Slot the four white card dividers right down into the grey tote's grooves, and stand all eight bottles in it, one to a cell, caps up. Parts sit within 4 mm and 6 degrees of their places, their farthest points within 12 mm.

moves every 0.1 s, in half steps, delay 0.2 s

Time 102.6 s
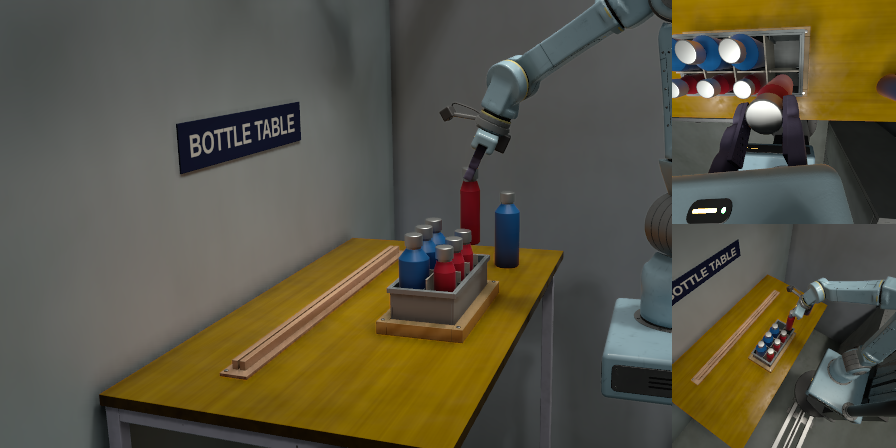C512 R564569648459591508521500598031e646484608

R500572500
R500578500
R501572499
R501558499
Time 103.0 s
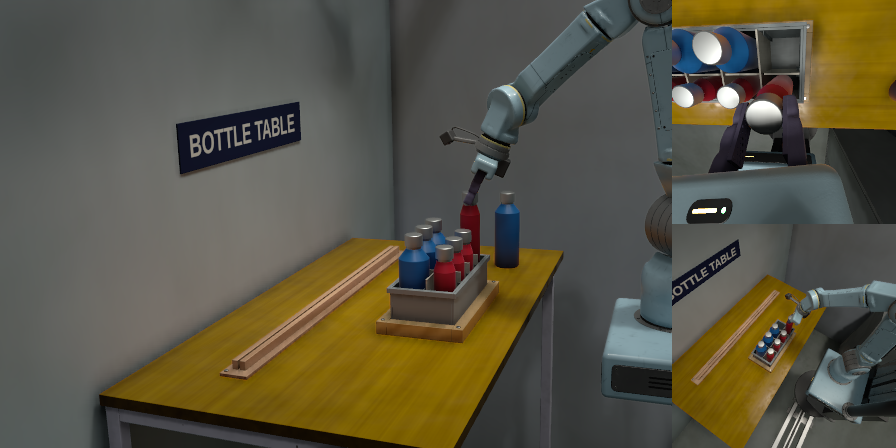C512 R564583648459591509521500598031e634486607

R501540501
R501524501500498500510
R501510499500498500508
hold
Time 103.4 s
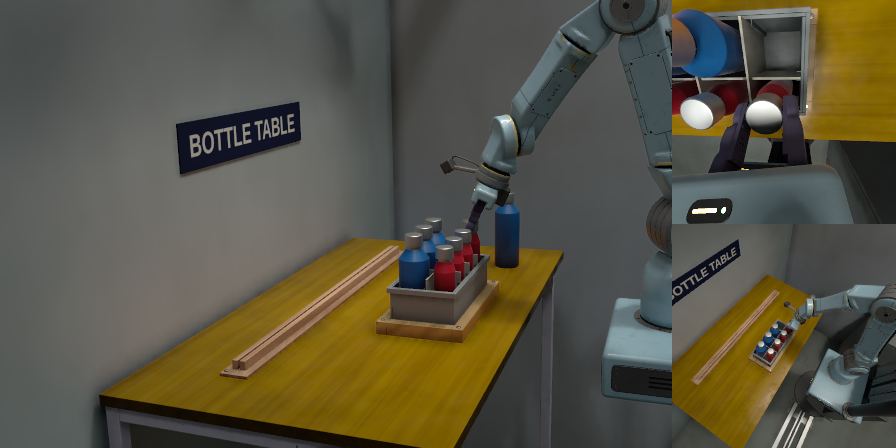C512 R564594648460591509521500598031e626488609

R500500500
hold
hold
hold
R500496503
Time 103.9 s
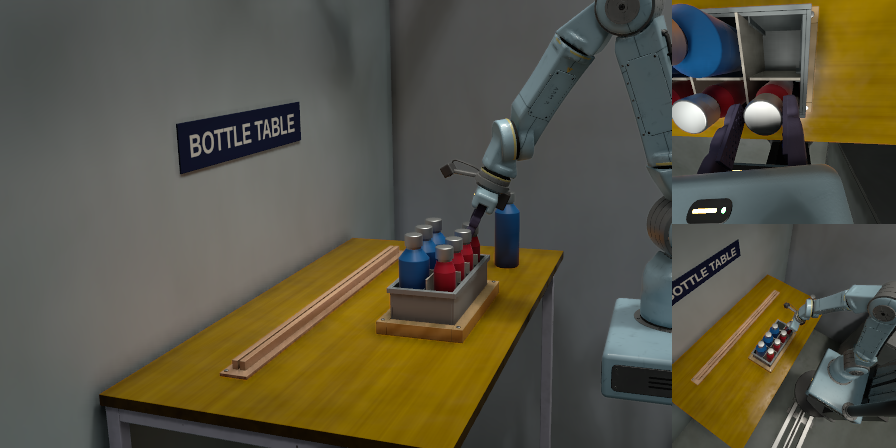C512 R564595648460591509520500598039e626488609

R500488506
R502464507
R506440511499502501508
R520436537
R535450566499504499500
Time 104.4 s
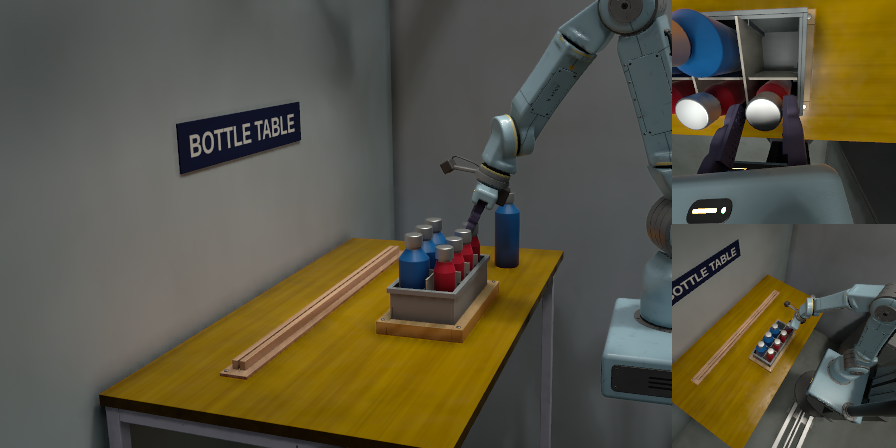C512 R564590649459591508520500598039e632486608

R543466587500506497500
R546476590501506499500
R548484591
R548490591500504500500
